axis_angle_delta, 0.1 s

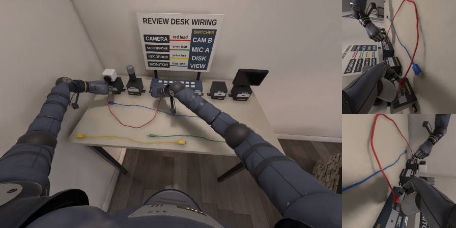R 675 135 906, 70 1 -71, -6 100 -4, 7, tips 16 31 125, 16 61 126, 7 45 62, -10 43 56, -22 41 51. L 666 462 904, 70 6 -72, -7 100 1, 7, tips 15 -33 124, 15 -63 125, 7 -46 63, -10 -43 56, -22 -42 51. Camera 126 9 1428, 61 7 -79, 11 -99 0

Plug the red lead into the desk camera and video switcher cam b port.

right position: 0.4 0.1 0.0; gripper: 0.0; thumb: 0.1 1.3 -0.3; index: 0.2 -1.3 -0.4; middle: 0.0 0.0 0.0; ring: 0.0 -0.1 0.0; little: 0.1 -0.1 0.1
left position: 0.3 0.1 0.1; rotation: 0.80 -0.23 0.55 0.1; gripper: 0.0; thumb: 0.1 -1.1 -0.3; index: 0.2 1.0 -0.3; middle: 0.0 0.0 0.0; ring: 0.0 0.0 0.0; little: 0.1 0.1 0.1
